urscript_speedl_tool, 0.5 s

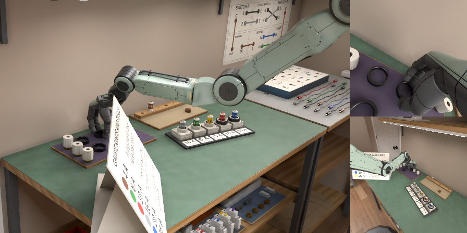R -215 690 1478, 0 100 0, -66 0 75, 41, tips 20 25 149, 31 84 150, 8 85 150, -13 50 70. Base. Camera 723, 3 38 92, 100 -8 0

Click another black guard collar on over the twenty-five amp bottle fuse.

speedl(in_tool([-0.063, -0.026, -0.150, 0.00, 0.00, 0.00]), a=5)
rq_move(197)
set_thumb([0.000, 0.000, 0.000])
set_index([0.000, 0.000, 0.000])
set_middle([0.000, 0.000, 0.000])
set_ring([0.000, 0.002, -0.003])
set_base([0.000, 0.000, 0.000])
